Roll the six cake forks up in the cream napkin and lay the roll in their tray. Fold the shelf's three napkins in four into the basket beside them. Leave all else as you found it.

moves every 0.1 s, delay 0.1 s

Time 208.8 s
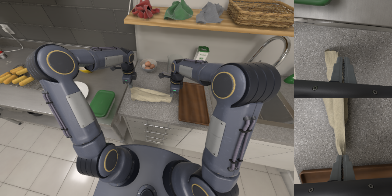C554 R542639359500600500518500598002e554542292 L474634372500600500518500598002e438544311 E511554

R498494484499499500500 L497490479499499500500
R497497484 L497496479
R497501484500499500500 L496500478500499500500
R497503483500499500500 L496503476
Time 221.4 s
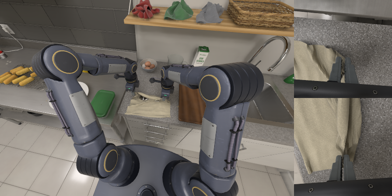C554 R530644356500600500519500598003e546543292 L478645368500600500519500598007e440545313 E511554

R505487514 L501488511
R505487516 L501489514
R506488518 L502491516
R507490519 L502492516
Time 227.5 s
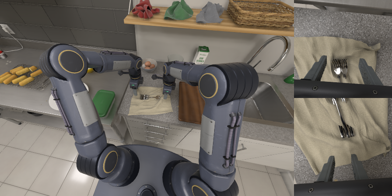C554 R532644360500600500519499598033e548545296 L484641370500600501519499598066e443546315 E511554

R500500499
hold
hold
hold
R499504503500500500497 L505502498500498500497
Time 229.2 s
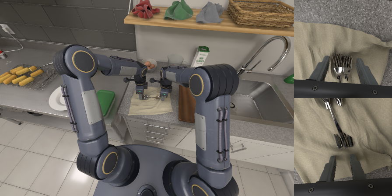C554 R530655364500600500519500598028e545551302 L491651368500600501509500600054e448548319 E511554

R500506499 L501512499
R500503499 L501507499
L500502499500500500500
L500500499500500500497
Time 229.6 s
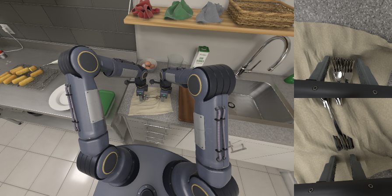C554 R530657364500600500519500598028e544552303 L492656368500600500509500600054e450550321 E511554

hold
hold
hold
hold
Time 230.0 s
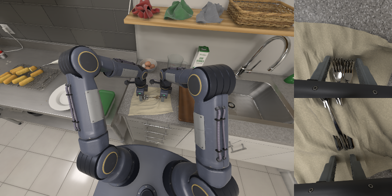C554 R530657364500600500519500598028e544552303 L491656368500600500509500600051e450550321 E511554

hold
L500499499500500500494
hold
hold
hold
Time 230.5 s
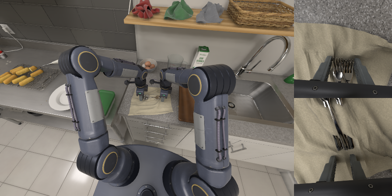C554 R530657364500600500519500598028e544552303 L491656368500600500509500600045e449550321 E511554

L501499499500500500494
hold
hold
hold
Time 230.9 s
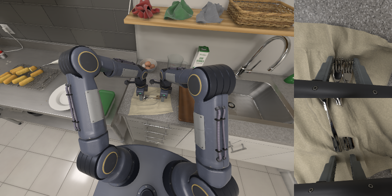C554 R530657364500600500519500598028e544552303 L492656368500600500509500600040e450550321 E511554

L500499499500500500494
hold
L500499499500500500494
hold
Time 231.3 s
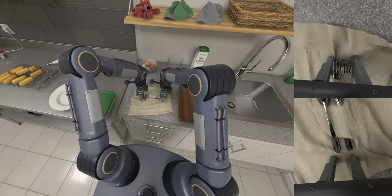C554 R530657364500600500519500598028e544552303 L492656368500600500509500600039e449550321 E511554

hold
hold
hold
hold
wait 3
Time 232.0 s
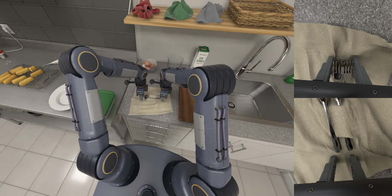C554 R530657364500600500519500598028e544552303 L491656368500600500509500600039e449550321 E511554

hold
hold
hold
hold
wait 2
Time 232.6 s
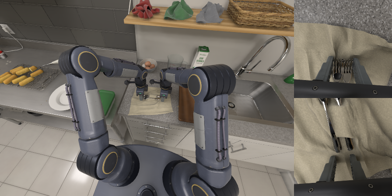C554 R530657364500600500519500598028e544552303 L491656368500600500509500600039e449550321 E511554

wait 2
L498499499
L496498499
L494497499
L494497500
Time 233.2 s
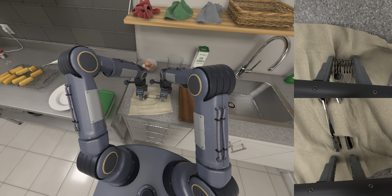C554 R530657364500600500519500598028e544552303 L491656368500600500509500600039e449550321 E511554

L494497500
L494498500
L493498500
L493498500
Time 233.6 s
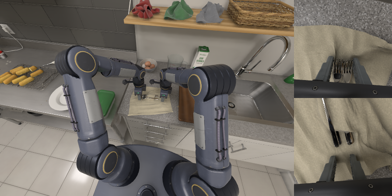C554 R530657364500600500519500598028e544552303 L488656368500600500509500600039e447550320 E511554

L493498499
L492498499
L492498500
L492498500
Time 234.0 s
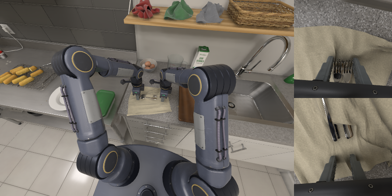C554 R530657364500600500519500598028e544552303 L485655368500600500509500600039e446549320 E511554

L492498500
L491498500
L491498500
L491499500
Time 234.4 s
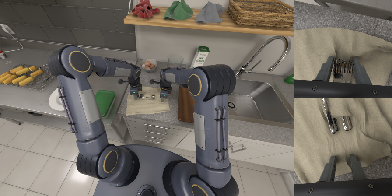C554 R530657364500600500519500598028e544552303 L482655369500600500509500600039e444549319 E511554

L494499499
hold
L500498499
hold
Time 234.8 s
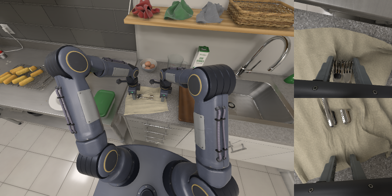C554 R530657364500600500519500598028e544552303 L479655369500600500509500600039e442549318 E511554

hold
hold
hold
hold
hold
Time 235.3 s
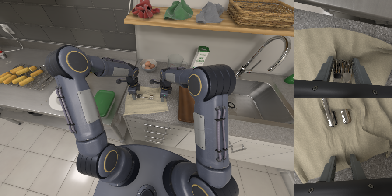C554 R530657364500600500519500598028e544552303 L479655369500600500509500600039e443549318 E511554

hold
hold
hold
hold
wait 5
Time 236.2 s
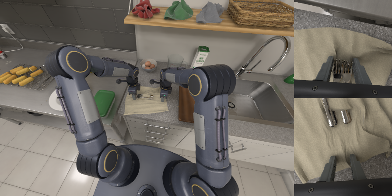C554 R530657364500600500519500598028e544552303 L479655369500600500509500600039e443549318 E511554

hold
hold
hold
hold
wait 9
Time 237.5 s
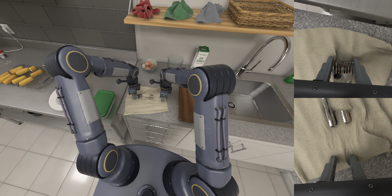C554 R530657364500600500519500598028e544552303 L479655369500600500509500600039e443549318 E511554

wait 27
R501501499500500500496
hold
hold
hold
R501500498500500500497
